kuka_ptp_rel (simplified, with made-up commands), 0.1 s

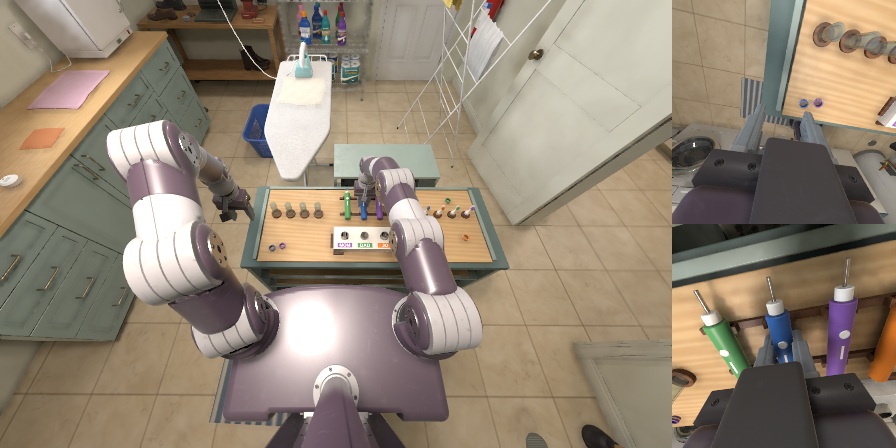R joints -7 89 -4 46 1 52 6, 593 -121 31, -5 1 -100, 0 -100 -1, 25. L joints 21 21 40 86 0 33 -21, 426 329 189, 0 0 -100, 0 -100 0, 52. Torso joints 853. Base. Head 0 60. Camera 11 1 862, 49 0 -87, 0 -100 0

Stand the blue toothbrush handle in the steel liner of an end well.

R: PTP_REL {A1 0.09, A2 -2.11, A3 0.48, A4 1.99, A5 0.00, A6 -0.37, A7 -0.09}
R: GRIP(20.0)
L: PTP_REL {A1 0.01, A2 -0.05, A3 0.03, A4 0.06, A5 0.01, A6 -0.04, A7 -0.01}
